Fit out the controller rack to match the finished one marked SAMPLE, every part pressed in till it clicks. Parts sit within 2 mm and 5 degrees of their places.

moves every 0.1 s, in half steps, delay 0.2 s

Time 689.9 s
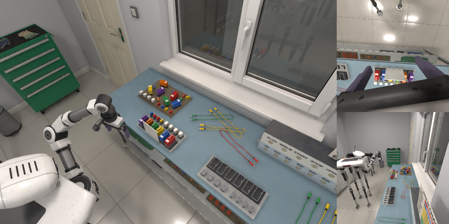C548 R414708400500600499410500544110e335693396

hold
R500496500
R500486500e500486500
R500472500e500472500
R500460500e500460500
R500452500e502456499
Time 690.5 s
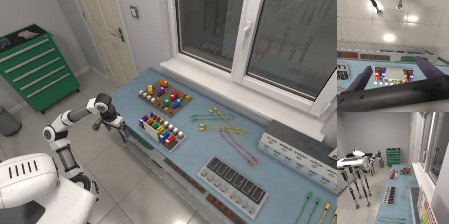C548 R414705400500600499410500544110e336690396

R500446500e504454499
R500452500e503456500
R500458500e500456500
R500458500e500456500
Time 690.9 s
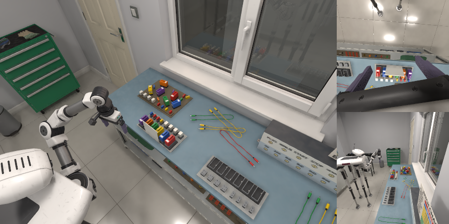C548 R414694400500600499410500544110e336681396

R500456500e500456500
R500458500e500456500
R500458500e500456500
R500456500e500456500
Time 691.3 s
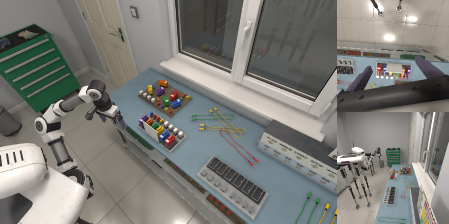C548 R414685400500600499410500544110e336672395

R500456500e500456500
R500456500e500456500
R500458500e500458500
R500462500e498460501
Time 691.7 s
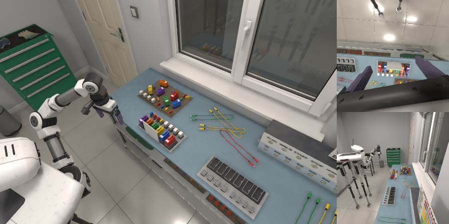C548 R414676400500600499410500544110e336663395

R500472500e495462504
R500484500e496476501
hold
hold
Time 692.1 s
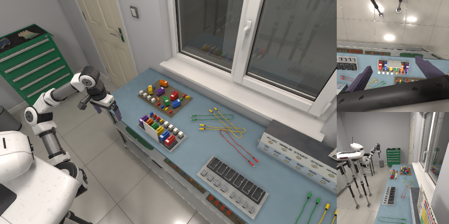C548 R414670400500600499410500544110e335656396

hold
hold
hold
B502501499
B509504496
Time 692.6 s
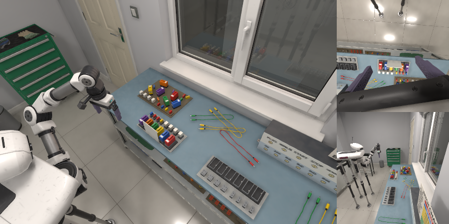C548 R414670400500600499410500544110e335656396

B518509492
B527513488
B536517484
B543521481
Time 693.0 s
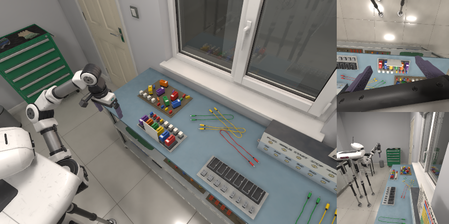C548 R416670405500600499411500546110e338656403

B550524478
B556526475
B560528473
B563530471
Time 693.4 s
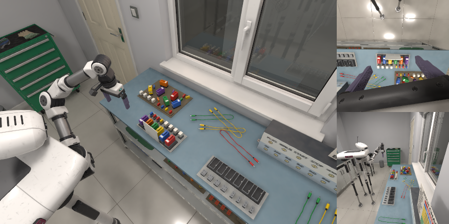C548 R424670423500600499414500551110e346656425

B565531471
B566531471
B565530471
B562528472
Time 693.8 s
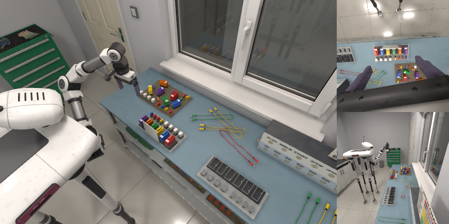C548 R437670445500600499419500558110e359656454

B558527473
B554525476
B548523478
B541520482
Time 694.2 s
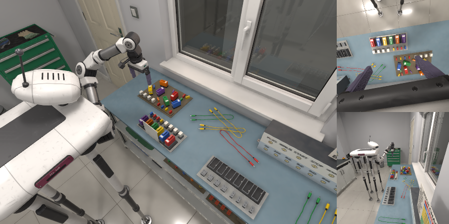C548 R450670465499600499423500564110e373656479

B533516485
B524512489
B515507493
hold
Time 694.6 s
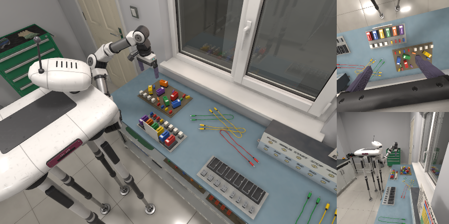C548 R459670476499600499426500568110e382656494

hold
hold
R501504502500500500460 B501500500
R504512507500500500460
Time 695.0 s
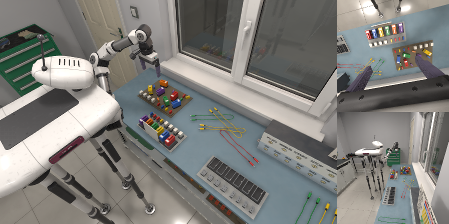C548 R460670476499600499427500568110e383656495

R508530519500500500460
R513550528500498500460
R518572544500498500460e496534524
R525588559500496500467e496542527
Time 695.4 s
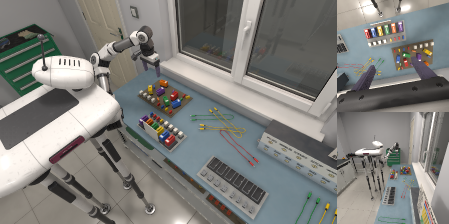C548 R461676480499600499426500568077e384659498

R531596570e501548530
R534600573502496499500e505552532
R534602576502496499500e507554531
R535602577502496499500e510554528
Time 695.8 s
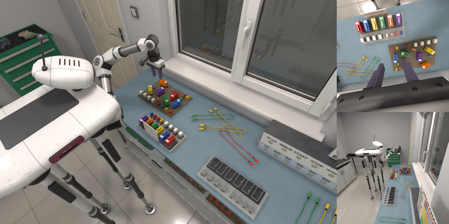C548 R467695494499600499425500566044e384668504

R536602579500496497500e513554525
R535602577502496499500
R535602577502494499500
R535602577
